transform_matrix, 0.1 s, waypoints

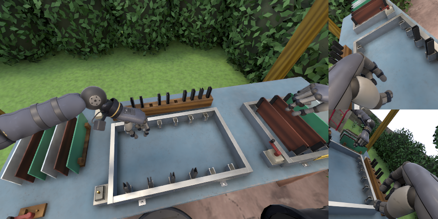R 386 -501 274, 18 46 -87, 32 80 50, 10, tips 15 29 125, 15 64 126, 6 44 74, -10 40 66, -21 39 60. L 427 44 163, -17 -6 -98, -10 99 -5, 10, tips 15 -29 124, 15 -65 125, 7 -43 73, -10 -41 65, -22 -39 59. Base. Camera 127 -10 659, 64 -9 -76, -13 -99 0
right matrix: -0.930 0.319 0.184 0.386 0.369 0.805 0.465 -0.501 0.000 0.500 -0.866 0.274; gripper: 0.010; thumb: 0.015 0.029 0.125; index: 0.015 0.064 0.126; middle: 0.006 0.044 0.074; ring: -0.010 0.040 0.066; little: -0.021 0.039 0.060
left matrix: -0.981 -0.095 -0.167 0.427 -0.086 0.994 -0.063 0.044 0.172 -0.047 -0.984 0.163; gripper: 0.010; thumb: 0.015 -0.029 0.124; index: 0.015 -0.065 0.125; middle: 0.007 -0.043 0.073; ring: -0.010 -0.041 0.065; little: -0.022 -0.039 0.059
base: 0.000 0.000 0.000

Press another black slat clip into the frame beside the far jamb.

right matrix: -0.929 0.322 0.183 0.386 0.370 0.804 0.466 -0.501 0.003 0.500 -0.866 0.274; index: 0.015 0.065 0.126; middle: 0.007 0.044 0.073; little: -0.021 0.039 0.059
left matrix: -0.997 -0.079 0.000 0.516 -0.079 0.996 -0.052 0.007 0.004 -0.051 -0.999 0.168; index: 0.015 -0.064 0.125; middle: 0.006 -0.043 0.073; ring: -0.010 -0.040 0.066; little: -0.022 -0.040 0.059
